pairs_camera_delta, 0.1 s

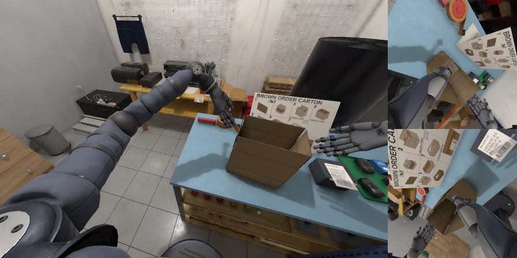R 432 -11 413, -90 -26 34, 10 64 76, 28, tips 55 104 75, 26 140 101, 4 153 102, -18 145 97, -40 122 85. L 191 -88 498, 91 31 -28, -3 -62 -78, 28, tips 55 -104 74, 27 -143 97, 4 -150 107, -17 -145 98, -40 -122 86. Base. Head 17 43. Camera 1398, 0 -73 -68

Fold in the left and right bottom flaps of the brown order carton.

R: position x=-4 y=-7 z=+7 rotation rx=-0.1 ry=-1.1 rz=-1.0 thumb thumb_x=+0 thumb_y=+0 thumb_z=+0 index index_x=+0 index_y=+3 index_z=-4 middle middle_x=+0 middle_y=+0 middle_z=+1 ring ring_x=+0 ring_y=+0 ring_z=+0 | L: position x=+10 y=+5 z=-5 rotation rx=-0.1 ry=-1.1 rz=-0.9 grip=-1 thumb thumb_x=+0 thumb_y=+0 thumb_z=+0 index index_x=+0 index_y=+1 index_z=+1 middle middle_x=+0 middle_y=-4 middle_z=-5 ring ring_x=+0 ring_y=+0 ring_z=+0 | base forward=+0 left=+0 turn_left=+0.0 | head pan=-0.1 tilt=+0.0
